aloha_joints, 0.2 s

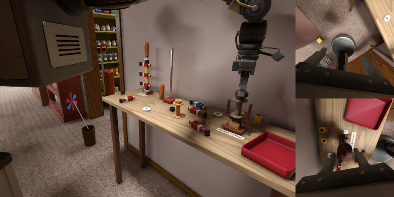R joints 108 21 112 95 60 14 -97, 379 -639 905, 0 0 -100, -94 34 0, 56. L joints 137 3 -106 133 -47 26 -137, 314 38 1068, 0 0 -100, 0 -100 0, 110. Torso joints 715. Camera -251 -378 1081, 93 15 -33, 16 -99 -1
[2.398, 0.058, -1.856, 2.317, -0.827, 0.453, -2.399, 1.00, 1.884, 0.368, 1.961, 1.658, 1.039, 0.247, -1.692, 0.51, 0.715]

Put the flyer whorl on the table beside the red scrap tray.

[2.395, 0.056, -1.857, 2.318, -0.827, 0.448, -2.397, 1.00, 1.939, 0.392, 2.027, 1.668, 0.940, 0.283, -1.225, 0.51, 0.716]
